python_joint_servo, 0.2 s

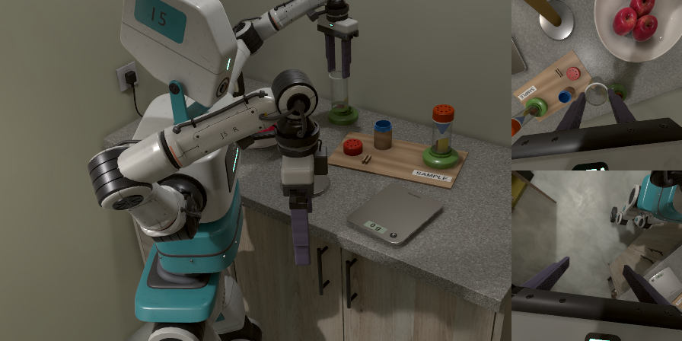R joints 5 138 18 89 141 -107 13, 324 -392 383, 0 0 -100, 0 100 0, 128. L joints 133 75 -108 73 94 -115 39, 394 568 233, 0 -1 -100, -67 75 -1, 53. Torso joints 387. Base. Camera 386 -1257 1076, -13 83 -54, 99 9 -10
right.servo_j([0.095, 2.409, 0.308, 1.558, 2.454, -1.876, 0.230])
right.gripper.move(0.128)
left.servo_j([2.321, 1.314, -1.893, 1.277, 1.642, -2.014, 0.680])
left.gripper.move(0.053)
torso.move(0.387)
base.move(0.000, 0.000, 0.000)

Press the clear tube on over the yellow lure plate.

right.servo_j([0.094, 2.410, 0.309, 1.557, 2.454, -1.877, 0.230])
left.servo_j([2.340, 1.257, -1.940, 1.034, 1.574, -1.998, 0.551])
left.gripper.move(0.049)
